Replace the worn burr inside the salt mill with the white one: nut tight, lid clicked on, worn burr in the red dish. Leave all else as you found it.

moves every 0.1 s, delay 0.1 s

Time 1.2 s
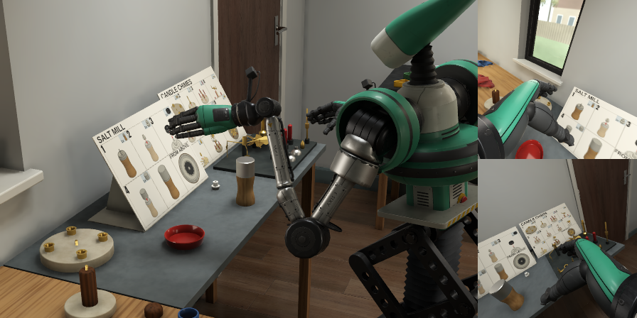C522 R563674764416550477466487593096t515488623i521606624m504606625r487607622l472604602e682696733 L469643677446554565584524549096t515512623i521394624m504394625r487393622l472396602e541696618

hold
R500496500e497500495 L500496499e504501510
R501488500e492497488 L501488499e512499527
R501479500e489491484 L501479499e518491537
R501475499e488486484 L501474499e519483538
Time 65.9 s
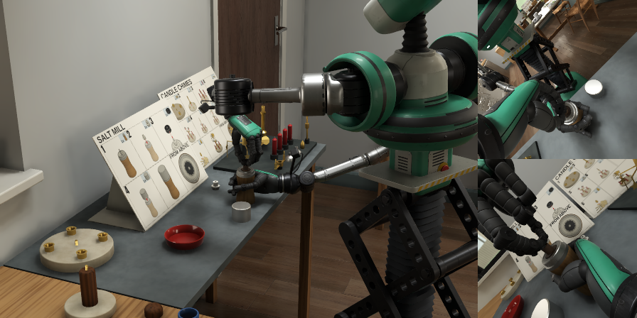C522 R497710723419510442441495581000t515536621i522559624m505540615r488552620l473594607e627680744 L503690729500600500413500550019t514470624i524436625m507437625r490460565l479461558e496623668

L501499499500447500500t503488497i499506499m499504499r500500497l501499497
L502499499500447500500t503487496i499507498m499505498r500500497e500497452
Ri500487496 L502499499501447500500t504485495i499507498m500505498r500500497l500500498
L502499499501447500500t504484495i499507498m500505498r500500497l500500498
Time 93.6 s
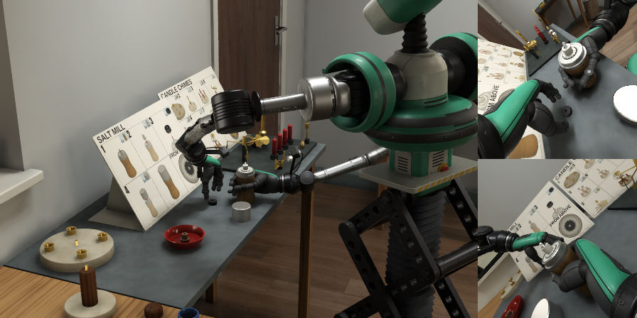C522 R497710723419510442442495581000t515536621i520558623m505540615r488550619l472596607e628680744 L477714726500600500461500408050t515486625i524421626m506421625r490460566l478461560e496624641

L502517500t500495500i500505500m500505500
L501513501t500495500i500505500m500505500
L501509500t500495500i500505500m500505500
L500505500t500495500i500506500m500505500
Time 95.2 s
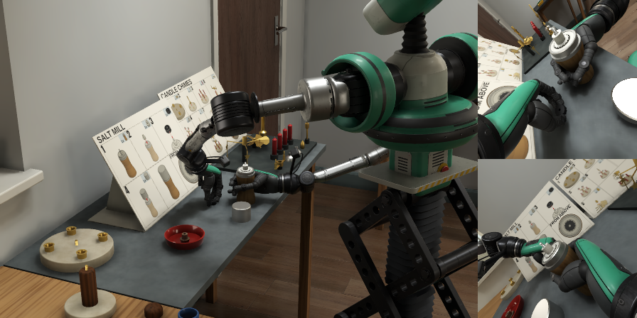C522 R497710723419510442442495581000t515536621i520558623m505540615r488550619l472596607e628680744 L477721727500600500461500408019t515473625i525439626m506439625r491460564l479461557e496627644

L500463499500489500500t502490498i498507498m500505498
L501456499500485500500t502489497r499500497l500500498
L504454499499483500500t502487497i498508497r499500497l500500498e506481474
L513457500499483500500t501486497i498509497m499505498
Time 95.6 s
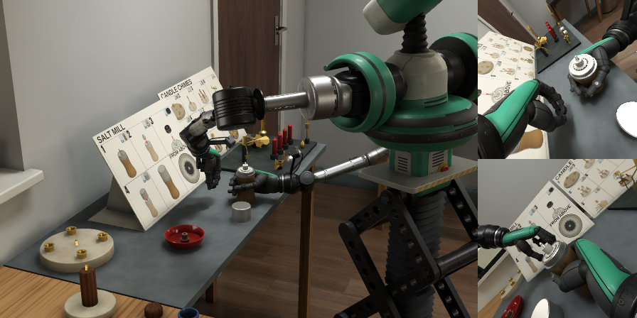C522 R497710723419510442442495581000t515536621i520558623m505540615r488550619l472596607e628680744 L477707726500600500474500403019t515473625i524439626m507439625r490460561l479460554e497621636

L523461502500483500500t502485496r500499498l500499498
L530466502500482500500r500499498
L534468502500482500500m500505498l500499499
L535475502499482500500r500499499l500499499
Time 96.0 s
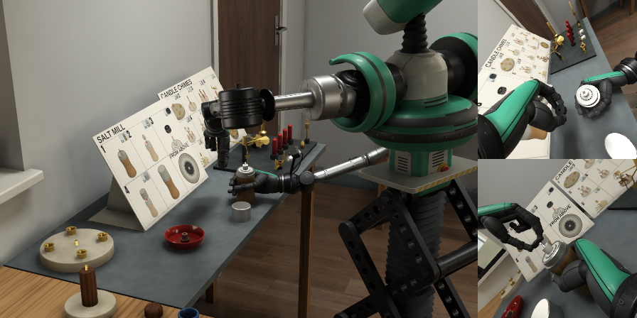C522 R497710723419510442442495581000t515536621i520558623m505540615r488550619l472596607e628680744 L488689727500600500503500400019t515472625i524439626m506439625r490459557l479460552e501617625

L534485502499483500500
L528499502500485500500
L520508502500488500500r500499499
L511508501
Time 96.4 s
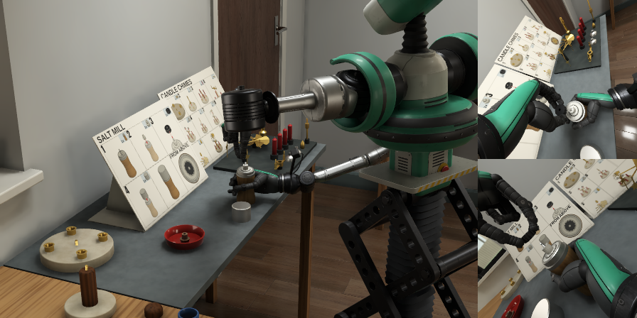C522 R497710723419510442442495581000t515536621i520558623m505540615r488550619l472596607e628680744 L501685728500600500526500403019t516472625i524439626m506439625r490458557l478459551e502617622

L504503501500498499500t501488497i499508497r499499499
Lt501490498i499507498m500504499
Lr500499500
hold
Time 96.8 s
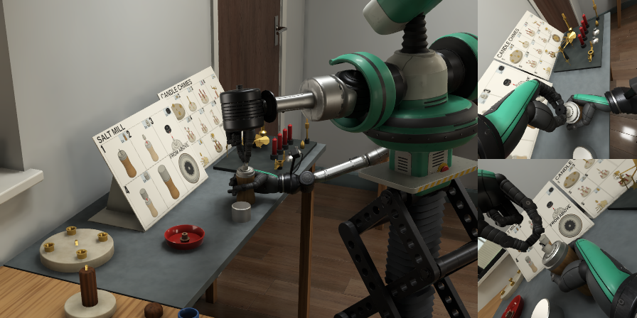C522 R497710723419510442442495581000t515536621i520558623m505540615r488550619l472596607e628680744 L503686728501600500529499404019t515473625i524438626m506439625r490457556l478459551e502617623

Lt501489497
hold
hold
L500502501
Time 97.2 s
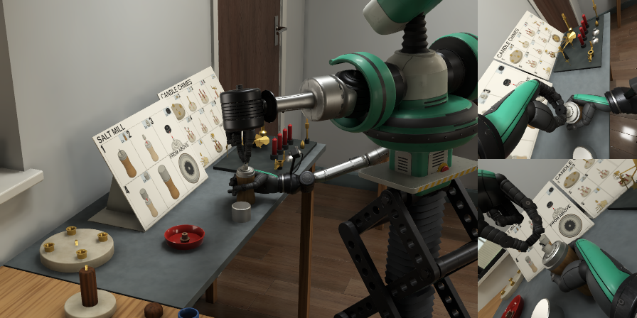C522 R497710723419510442442495581000t515536621i520558623m505540615r488550619l472596607e628680744 L503686729501600500529499404019t515473625i524439626m506439626r490457556l478459551e502617623

L500505502500501501500
L501506502500507500500
L501505501500513500500
L501504500500517500500
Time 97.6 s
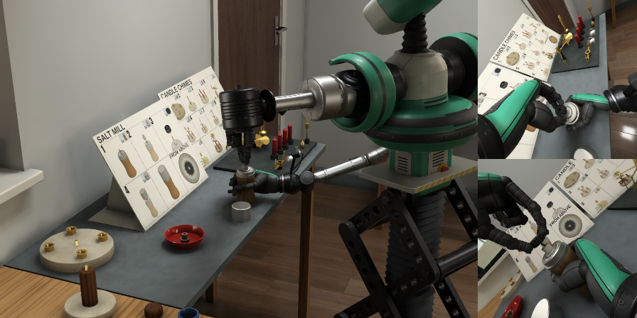C522 R497710723419510442442495581000t515536621i520558623m505540615r488550619l472596607e628680744 L503688729500600499525499403019t515473625i524439626m506439626r490457556l478459551e501617624

L501504500500519500500
L501503500500520500500
Rm500496496r500497498l500497501 L501502500500520500500t501487497i499508497m500505497
L501501500500519499500t501488497i499507498m500503498
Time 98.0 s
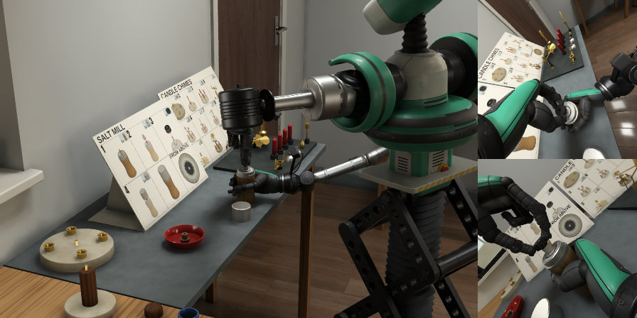C522 R497710723419510442442496581000t515536621i520558623m505540615r488550619l472595607e628680744 L503690729500600499495499400019t516473625i524439626m506440625r490457556l478459551e501617625

Ri500484494l500497501 L501501500500518499500t501488498
Rr500499500l500498501 L501501500500512500500
Ri499486495 Lt501487497
Ri499490497 Lt501486496
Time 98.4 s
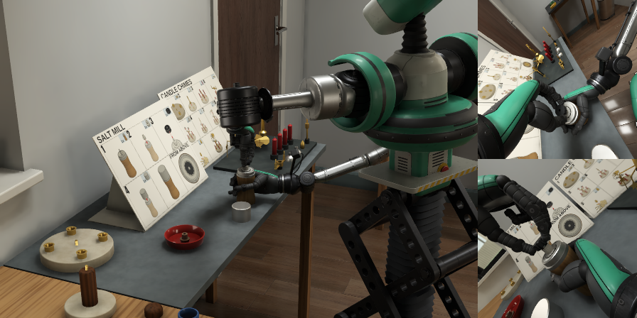C522 R497710723419510442442496581000t515536621i522557622m505539614r488549618l472591608e628680744 L503690730500600500474500403019t516474625i524439626m506440624r490457556l478459551e500617627

Ri499488497l501500500 Lt501485496i499508498m500503499
Ri500486495 Lt501485496m500504499
hold
Ri499487496m500496498l500501500 Li498508497
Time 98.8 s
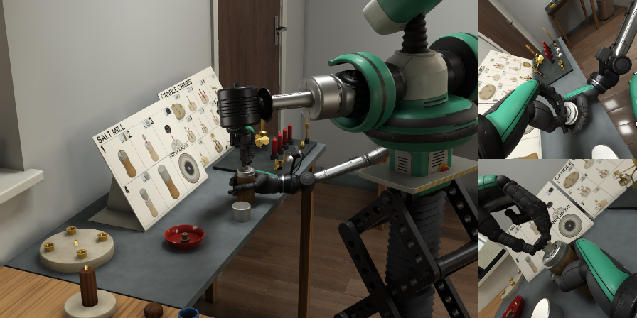C522 R497710723419509442442496581000t515536621i522557623m505540614r488550619l472592608e627680745 L503690730500600500474500403019t516473625i525439626m506440625r490457556l478459551e500617627

Ri499490498
Ri499488497 L500501499500501500500t501482495i498509497m500504498
Ri499485495l501501500 L500501499500510500500t501479494i498510496m500506497
L500501498500520500500i498511497
Rl501502499 L499502498500533500500
